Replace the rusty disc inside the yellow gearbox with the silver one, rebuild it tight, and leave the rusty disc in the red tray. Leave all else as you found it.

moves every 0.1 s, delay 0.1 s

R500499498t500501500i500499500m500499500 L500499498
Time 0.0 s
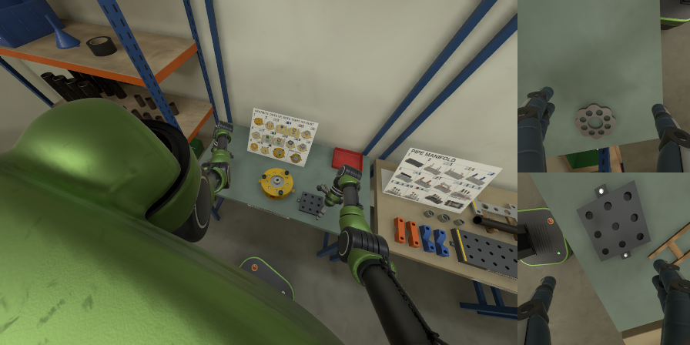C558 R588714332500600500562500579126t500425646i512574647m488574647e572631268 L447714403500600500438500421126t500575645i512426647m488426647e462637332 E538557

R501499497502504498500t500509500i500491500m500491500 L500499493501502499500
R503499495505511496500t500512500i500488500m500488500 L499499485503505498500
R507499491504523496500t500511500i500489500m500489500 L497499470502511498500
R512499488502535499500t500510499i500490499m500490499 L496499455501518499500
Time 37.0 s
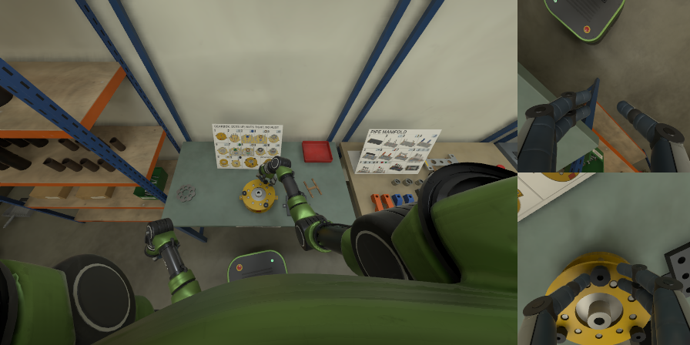C560 R513730365502600498582497443035t500473645i512526646m488526646e548655273 L395726272500600500429500429034t500527646i512475647m488475647e458654216 E489560

R498499500503536501500
R499499500502520501500i500496500m500496500
Ri500496500m500496500
Ri500496500m500496500
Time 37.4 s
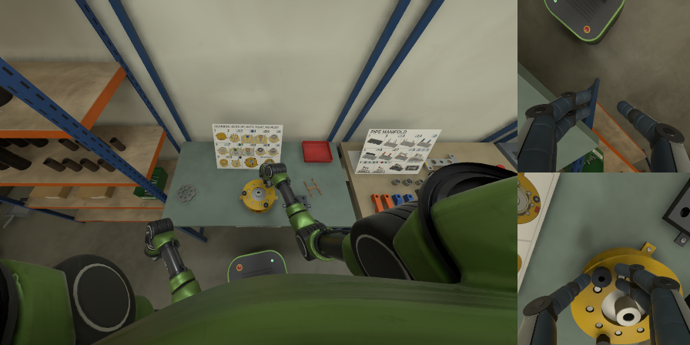C560 R513730365500600500554500416031t500474645i512522646m488522646e548655270 L395726272500600500429500429034t500527646i512475647m488475647e458654216 E489560

Ri500496500m500496500
Ri500496500m500496500
Ri500496500m500496500
Ri500496500m500496500
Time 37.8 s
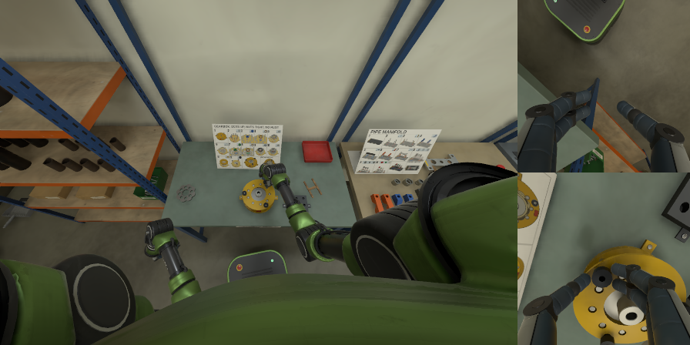C560 R513730365500600500552500414027t500474645i512518646m488518646e548655270 L395726272500600500429500429034t500527646i512475647m488475647e458654216 E489560

Ri500496500m500496500
R501499500i500496500m500496500
Rt500502500i500499500m500499500
Rt500512497i500492497m500492497
Rt500524490i500483492m500483492
Rt500533482i500474486m500474486
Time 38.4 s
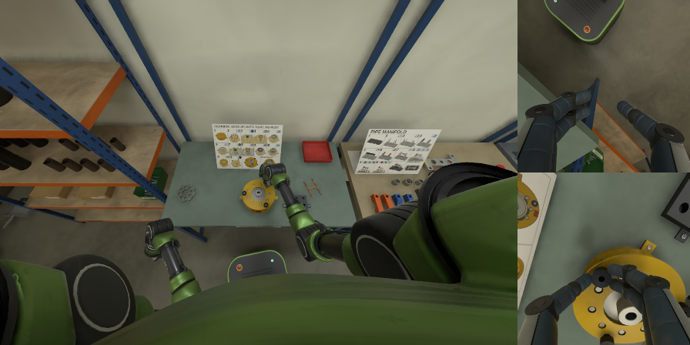C560 R513730365500600500552500414019t500478645i512513646m488514646e548655270 L395726272500600500429500429034t500527646i512475647m488475647e458654216 E489560

Rm500474486
Rt500531484i500474487m500472486
R501498499500495500500
R501498499500479500500
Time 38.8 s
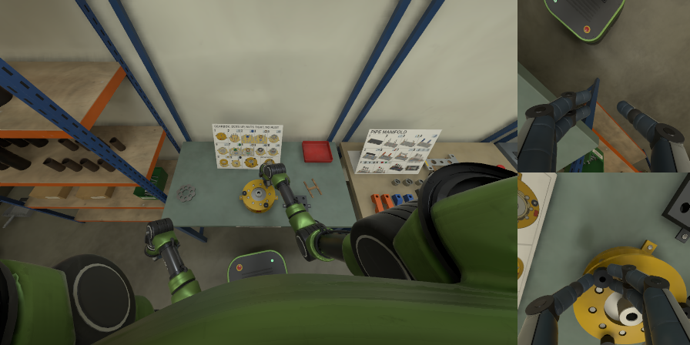C560 R513731365500600500552500415017t500479643i512513646m488513646e548655270 L395726272500600500429500429034t500527646i512475647m488475647e458654216 E489560

R501498499500462500500
R501498499501447500500
R501498499501435501500
R501498500501426501500
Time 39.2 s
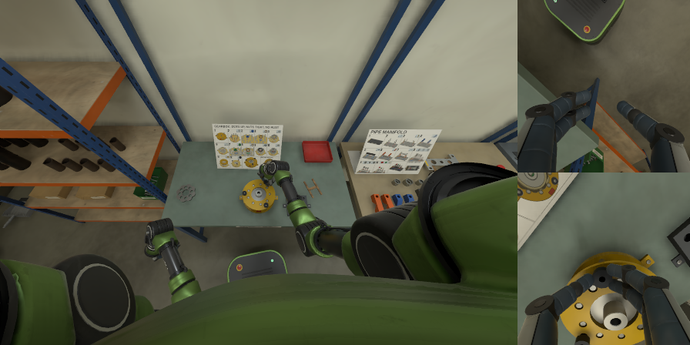C560 R513731365501600499582498442017t500479644i512512646m488513646e548655273 L395726272500600500429500429034t500527646i512475647m488475647e458654216 E489560

R500498500500421502500
R500498500500419502500
R500498499499419502500
R500498499499419501500
